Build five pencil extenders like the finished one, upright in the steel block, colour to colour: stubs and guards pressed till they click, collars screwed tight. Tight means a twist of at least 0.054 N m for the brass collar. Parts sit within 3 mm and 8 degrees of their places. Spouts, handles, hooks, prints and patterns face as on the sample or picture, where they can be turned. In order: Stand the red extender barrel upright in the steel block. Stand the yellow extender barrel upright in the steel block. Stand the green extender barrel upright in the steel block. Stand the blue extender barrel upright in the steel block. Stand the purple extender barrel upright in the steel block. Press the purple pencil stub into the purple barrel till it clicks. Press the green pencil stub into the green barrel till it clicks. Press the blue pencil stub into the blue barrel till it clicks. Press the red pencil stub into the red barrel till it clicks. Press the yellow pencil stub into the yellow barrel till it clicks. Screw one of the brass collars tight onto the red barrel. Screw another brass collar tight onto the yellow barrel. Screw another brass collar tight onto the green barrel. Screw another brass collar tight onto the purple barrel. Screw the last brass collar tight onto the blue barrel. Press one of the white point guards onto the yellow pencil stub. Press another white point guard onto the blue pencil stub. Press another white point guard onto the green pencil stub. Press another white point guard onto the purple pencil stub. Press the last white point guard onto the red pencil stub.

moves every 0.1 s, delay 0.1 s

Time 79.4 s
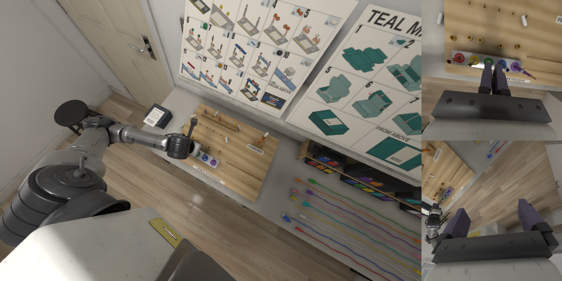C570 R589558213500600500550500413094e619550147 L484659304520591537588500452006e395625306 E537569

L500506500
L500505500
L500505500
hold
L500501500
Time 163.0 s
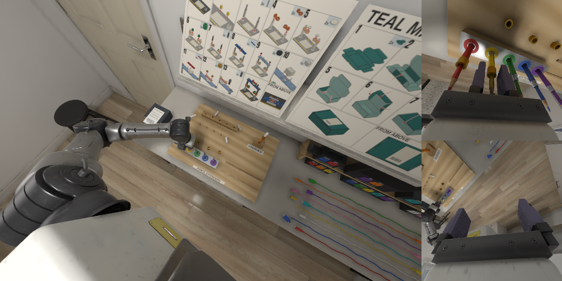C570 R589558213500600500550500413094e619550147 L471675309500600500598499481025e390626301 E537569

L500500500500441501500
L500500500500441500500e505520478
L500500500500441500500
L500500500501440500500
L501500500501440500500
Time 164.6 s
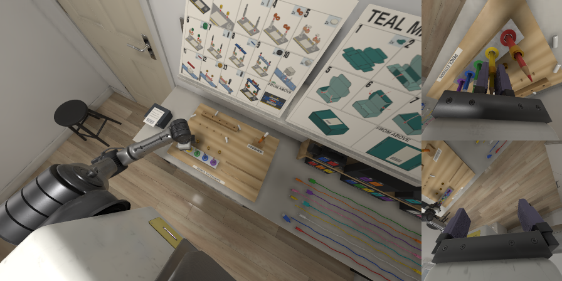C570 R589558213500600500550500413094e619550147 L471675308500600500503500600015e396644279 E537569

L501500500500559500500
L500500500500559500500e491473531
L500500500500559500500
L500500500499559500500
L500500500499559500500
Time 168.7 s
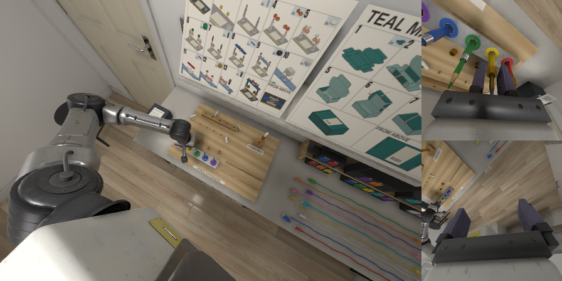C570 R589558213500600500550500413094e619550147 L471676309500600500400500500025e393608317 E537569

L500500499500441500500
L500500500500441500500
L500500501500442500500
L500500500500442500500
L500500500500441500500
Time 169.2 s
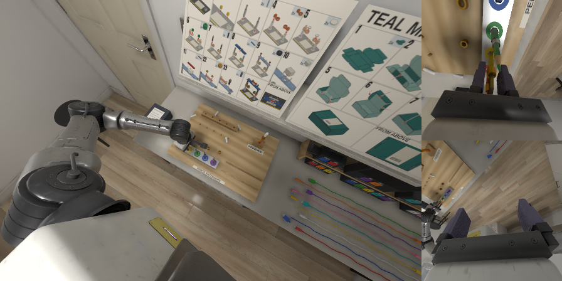C570 R589558213500600500550500413094e619550147 L471676308500600500456500410025e391613313 E537569

L500500500500441500500
L500500500500446500475
L500500500500466500500
hold
hold
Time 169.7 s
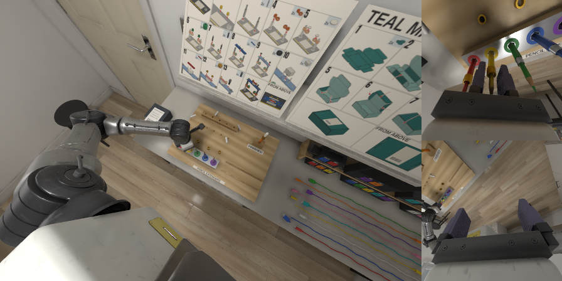C570 R589558213500600500550500413094e619550147 L471676308500600500548500412025e390619308 E537569

L500500500500500500500
hold
hold
hold
L500501500500525500500
L500501500500550500500
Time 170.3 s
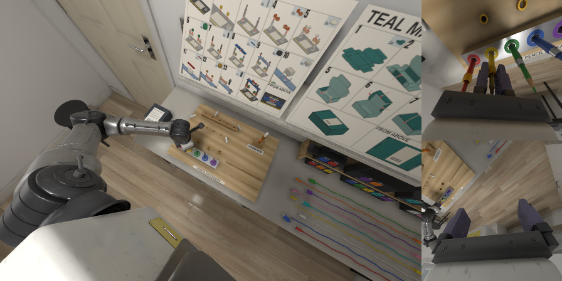C570 R589558213500600500550500413094e619550147 L471676308500600500549500413016e390619308 E537569

L500500500500559500500
L500500500500559500500
L500500500500559500500
L500501500500559500500
L500501500500559500500
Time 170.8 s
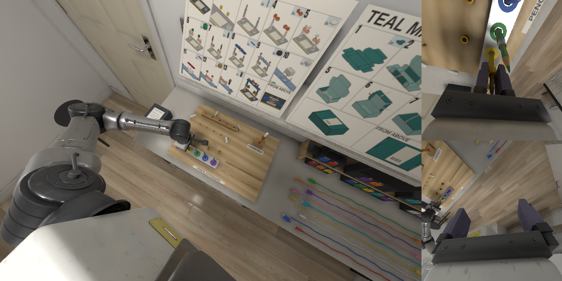C570 R589558213500600500550500413094e619550147 L471676308500600500450500413016e391613313 E537569

L500501500500559500500
L500501500500559500500
L500501500500559499500
L500501499500559499500
L501500499500559500500
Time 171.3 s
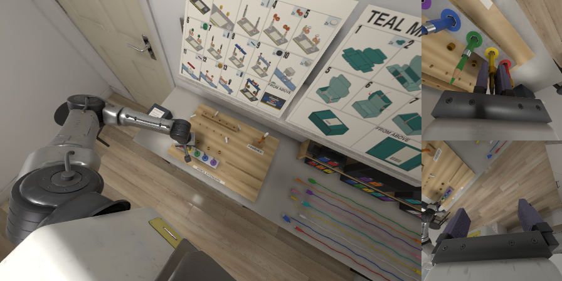C570 R589558213500600500550500413094e619550147 L471676308500600500400500507016e393608317 E537569

L501500499500559500500
L500501500500557500500
L500501500500545499500
L500500500500529500500
L500500499500515500500
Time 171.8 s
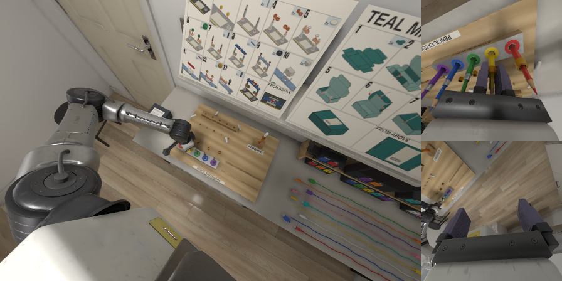C570 R589558213500600500550500413094e619550147 L471676308500600500454500589016e394604320 E537569

hold
hold
L500500500500500500513
hold
hold
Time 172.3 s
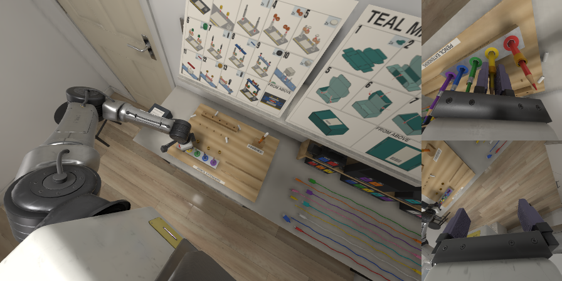C570 R589558213500600500550500413094e619550147 L471676308500600501466499594015e395603321 E537569

hold
hold
hold
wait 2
L506495502
L512490504
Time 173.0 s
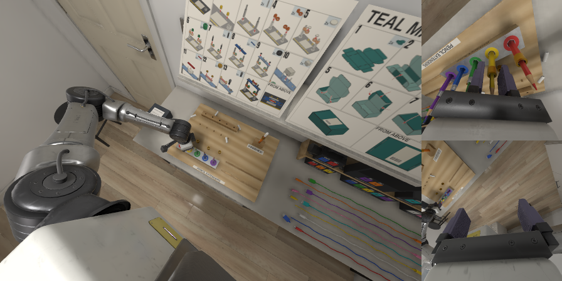C570 R589558213500600500550500413094e619550147 L471676308500600500466500594028e395603321 E537569

L518482507
L521478508499497500500
L519484510500482500500
L514496512500466500504
L508507512500457500500
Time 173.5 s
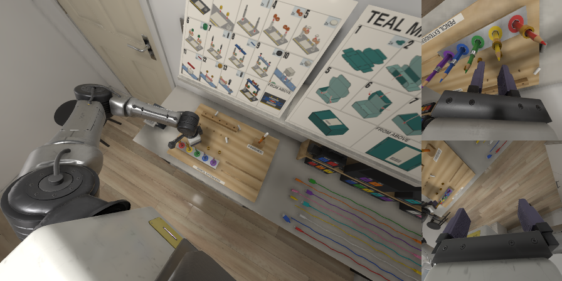C569 R589558213500600500550500413094e619550147 L481667313500600500449500586028e401604324 E537569

L506514513500453500500e505510497
L504519512500451500500e504511496
L503520510500451500500
L501521508500451500500
L501521507501452500500
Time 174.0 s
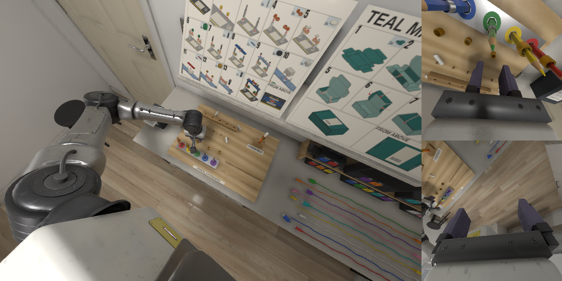C570 R589558213500600500550500413094e619550147 L483676319500600499401500513032e404610322 E537569

L501522505501452500500
L501522503500453500500
L500518502500460500500
L500515501500468500500
L500516501500482500500
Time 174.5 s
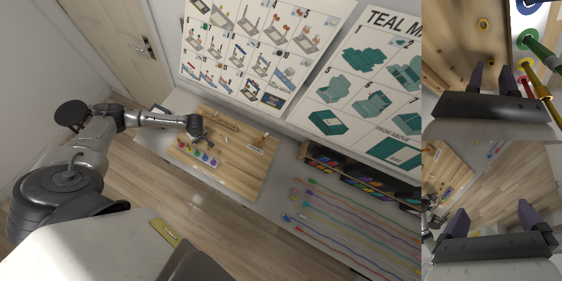C570 R589558213500600500550500413094e619550147 L484687321500600500424500436032e405619317 E537569

L500518500500494500500
L500511500
hold
hold
hold
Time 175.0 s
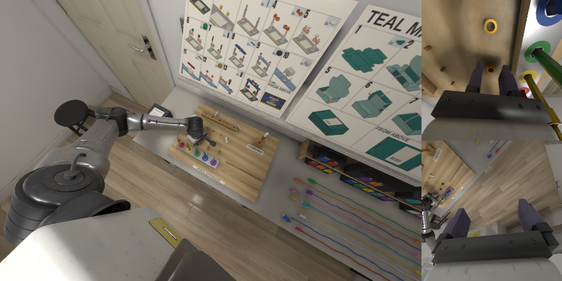C570 R589558213500600500550500413094e619550147 L483693322500600500431500428032e406622314 E537569

L500505499
L500510500
L500513500
L500512500
L500507500
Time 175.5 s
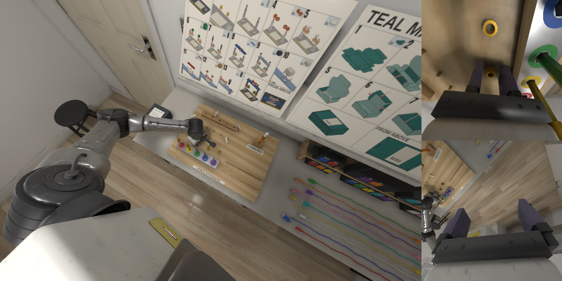C570 R589558213500600500550500413094e619550147 L483697321500600500431500428032e407624314 E537569

L500503500
L500500500
L500500500501500500468
hold
hold
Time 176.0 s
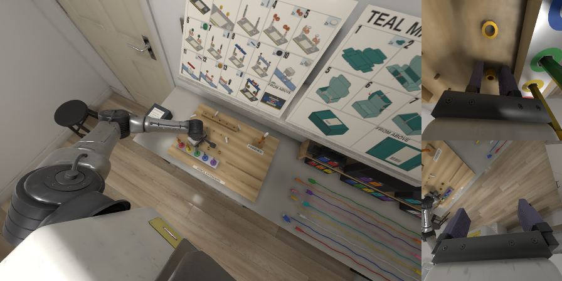C570 R589558213500600500550500413094e619550147 L483698321500600501431500428032e407624313 E537569

hold
hold
hold
hold
hold
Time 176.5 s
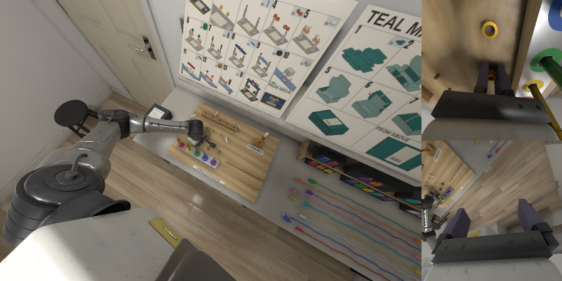C570 R589558213500600500550500413094e619550147 L483698321500600501431500428015e407625313 E537569

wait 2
L500494500
L500487500
L500478501
L500471500499498500500
L500468498499487500500
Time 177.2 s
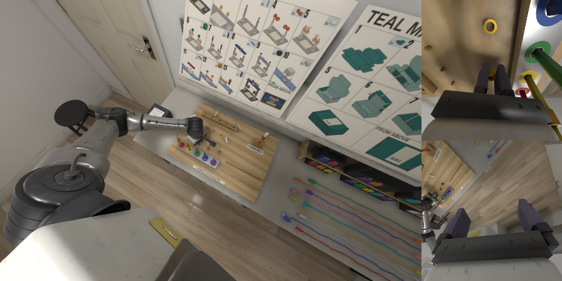C570 R589558213500600500550500413094e619550147 L484691321500600501431500428015e406622314 E537569

L500467495500474500500
L500464489500465500500
L500461485500460500500
L500460482499459501500
L501462479499459501500
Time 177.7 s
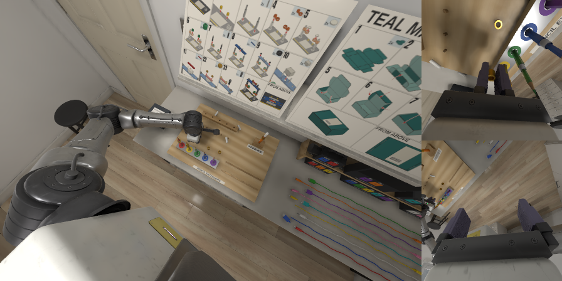C570 R589558213500600500550500413094e619550147 L483671316500600500481500402015e402619315 E537569

L501465476500460500500
L501470476500463500500
L501480479500469500500
L501491484500478500500e505503500
L500503491499488500500e501497503
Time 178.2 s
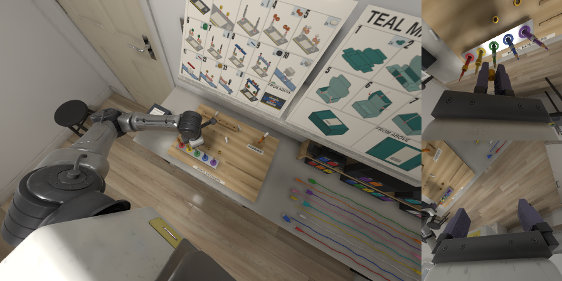C570 R589558213500600500550500413094e619550147 L484656304500600500546500411015e403623313 E537569

L500510498e499496503
L500509500e499498501
L500505500
hold
hold
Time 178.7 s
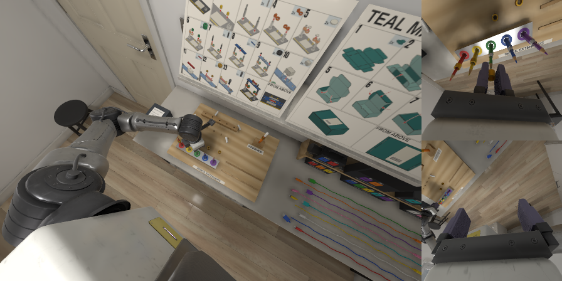C570 R589558213500600500550500413094e619550147 L484659303500600499551500414015e403622314 E537569

hold
L501503500
L501507500501500500500
L501512500502500498500
L500517500503500495500
L498520499504500493500
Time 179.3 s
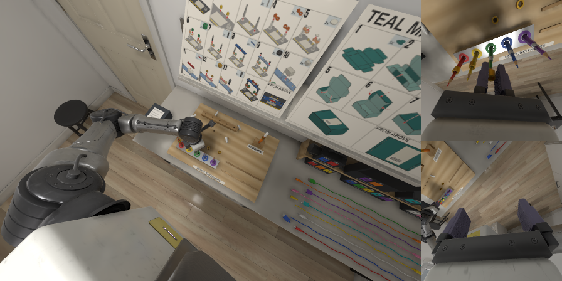C570 R589558213500600500550500413094e619550147 L484663303502600502552500414015e403623313 E537569

L498519499504500493500
L499514499503500494500
L499510500502500496500
L499505500
hold
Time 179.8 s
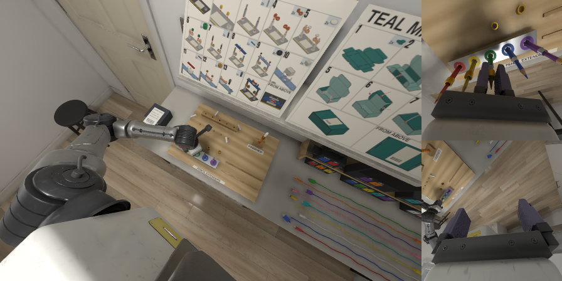C570 R589558213500600500550500413094e619550147 L483671303512599507551500414015e397624308 E537569

hold
L500501500500497500500
L500502500500492500500
L500503500500492500500
L500504500
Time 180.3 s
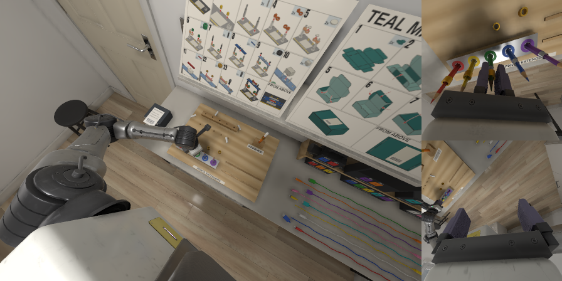C570 R589558213500600500550500413094e619550147 L484671303512599508558500418015e397624308 E537569

L500505501499499502500
L501506501496500506500
L502506500494500509500
L502504501494500509500
L501504501
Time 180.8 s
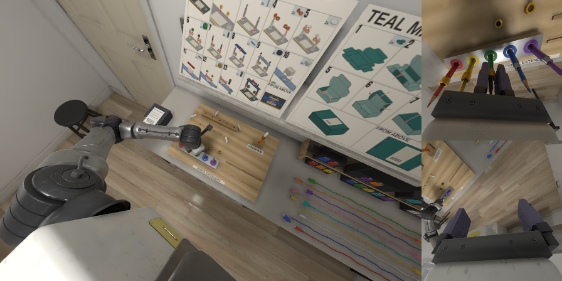C570 R589558213500600500550500413094e619550147 L484674303502600502559500419015e401627308 E537569

L500504500499500501500
hold
hold
hold
L500503498500524500500
L501503496500549500500
